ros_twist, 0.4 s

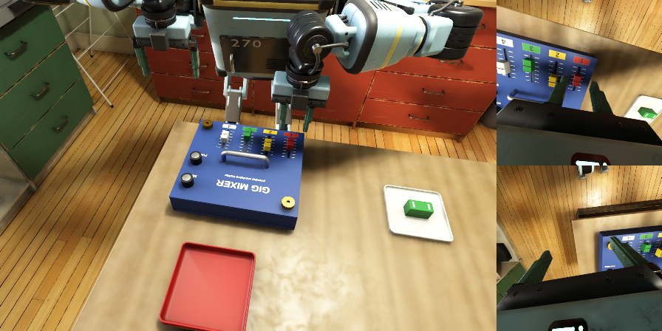R 373 -219 1006, 0 0 -100, 0 100 0, 110. L 478 79 950, -1 1 -100, 11 99 0, 42. Base. Camera 1013 -10 1420, -65 -2 -76, -5 100 2

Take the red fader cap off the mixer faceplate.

right_twist: {linear: {x: 0.000, y: 0.000, z: 0.000}, angular: {x: 0.00, y: 0.00, z: 0.00}}
right_gripper: {position: 0.110}
left_twist: {linear: {x: 0.008, y: -0.004, z: -0.007}, angular: {x: 0.01, y: -0.02, z: -0.02}}
left_gripper: {position: 0.042}
cmd_vel: {linear: {x: 0.000, y: 0.000}, angular: {z: 0.000}}
